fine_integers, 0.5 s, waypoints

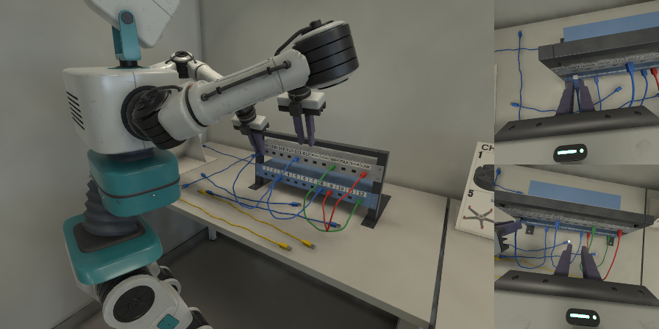R 522 -207 280, 41 11 -91, 26 -97 0, 23. L 529 23 184, 48 13 -87, 26 -97 0, 13. Base. Camera -152 -754 530, 58 73 -36, 78 -62 0
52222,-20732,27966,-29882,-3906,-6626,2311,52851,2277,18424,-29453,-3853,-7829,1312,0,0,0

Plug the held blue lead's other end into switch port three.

52226,-20711,28015,-29878,-3851,-6663,2311,54049,2523,18442,-29434,-3960,-7797,30,-52,1,-2
